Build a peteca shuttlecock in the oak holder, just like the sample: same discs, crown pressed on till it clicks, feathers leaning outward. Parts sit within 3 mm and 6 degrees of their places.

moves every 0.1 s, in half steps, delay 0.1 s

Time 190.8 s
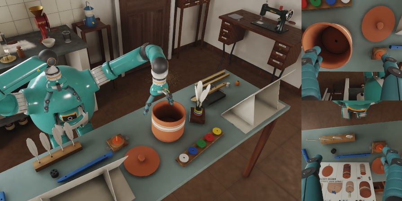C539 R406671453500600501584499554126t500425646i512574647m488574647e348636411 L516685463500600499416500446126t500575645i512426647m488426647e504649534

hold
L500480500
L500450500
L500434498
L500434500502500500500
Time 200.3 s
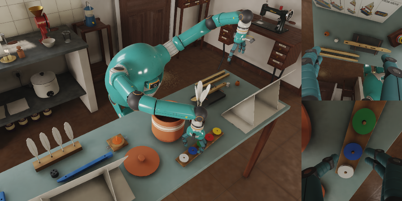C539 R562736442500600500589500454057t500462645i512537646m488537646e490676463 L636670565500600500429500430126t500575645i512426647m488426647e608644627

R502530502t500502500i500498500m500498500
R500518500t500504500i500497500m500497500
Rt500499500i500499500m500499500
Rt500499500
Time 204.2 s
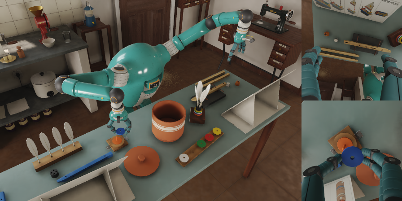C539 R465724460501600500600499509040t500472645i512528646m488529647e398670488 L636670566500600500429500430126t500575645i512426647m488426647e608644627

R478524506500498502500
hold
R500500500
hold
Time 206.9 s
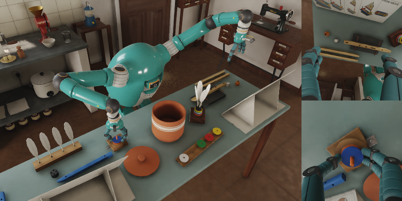C539 R461741460502600499599498510040t500471645i512527646m488529646e394670493 L636670566500600500429500430126t500575645i512426647m488426647e608644627

Rt500498500i500502500m500502500
Rt500497500i500503500m500503500
Rt500496500i500504500m500504500
hold
Rt500496500
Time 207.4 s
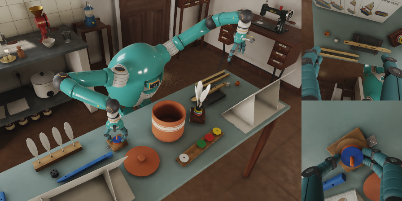C539 R461741460502600499599499510044t500469645i512530646m488531646e394670493 L636670566500600500429500430126t500575645i512426647m488426647e608644627

Ri500503500m500504500
Ri500504501m500504501
Rt500497501m500504501
R500504500m500504501
Ri500504501
hold
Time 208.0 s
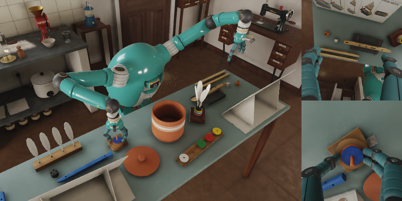C539 R461741460502600499599498510049t500466645i512531646m488533646e394670493 L636670566500600500429500430126t500575645i512426647m488426647e608644627

R500492500t500494500i500508501m500508501
R500468498t500493500i500509501m500508501e496508502
R511444491t500496500i500505500m500503500e503506492
R530436479500502500500t500500501i500500499m500499500e523500468
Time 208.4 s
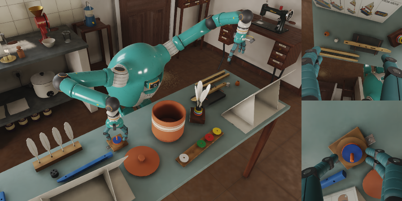C539 R461736460502600499600498510061t500461645i512539647m488539647e394671493 L636670565500600500429500430126t500575645i512426647m488426647e608644627

R555448463500504502500t500502500i500498500e547494441
R577466448502504502500m500498500
R591480445502506502500
R595488447502508502500
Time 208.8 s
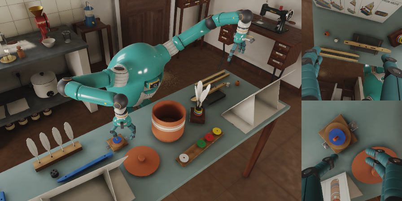C539 R475726451501600500600499507059t500462645i512537647m488538647e403670482 L636670565500600500429500430126t500575645i512426647m488426647e608644627

R596492453502508500500
R598494456504510500500
R603498462504510500500e600498450
R606502470502510498500
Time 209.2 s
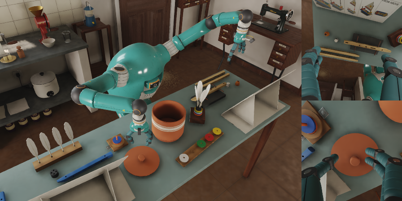C539 R496724441500600504600500500058t500462645i512537647m488537647e424670467 L636670566500600500429500430126t500575645i512426647m488426647e608644627

R606504476500510498500
R604508478498508498500
R609508479498508498500
R609510481498508500500e606504492
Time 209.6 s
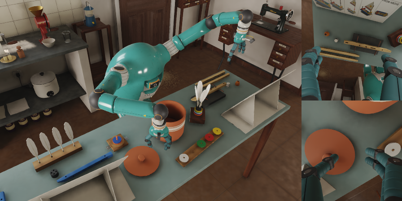C539 R520725435500600504600500493058t500462645i512537647m488537647e446671459 L636670566500600500429500430126t500575645i512426647m488426647e608643627

R605512484496506500500
R605514484494506501500
R589522485496506500500
R565534490
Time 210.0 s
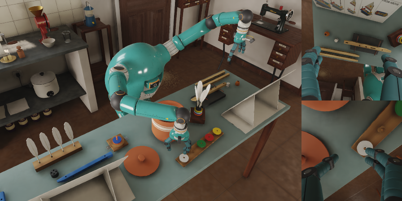C539 R542728431499600502599501488058t500462645i512537647m488537647e471673459 L636670566500600500429500430126t500575645i512426647m488426647e608644627

R536532495498502498500
R512516497
R502504500
R500500500
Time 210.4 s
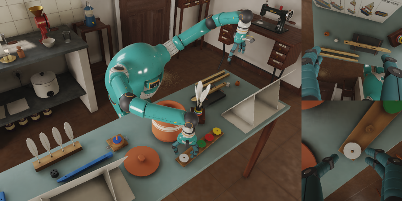C539 R549733430500600501599500487058t500462645i512537647m488537647e481676460 L636670565500600500429500430126t500575645i512426647m488426647e608644627

hold
hold
hold
R500516500498500500500
R500534500
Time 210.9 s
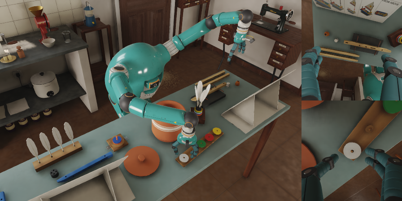C539 R549733430500600501599500487058t500462645i512537647m488537647e481676460 L636670565500600500429500430126t500575645i512426647m488426647e608644627

R498540500t500504500i500497500m500497500
R500534500t500502500
R500522500t500504500
Rt500500501i500499500
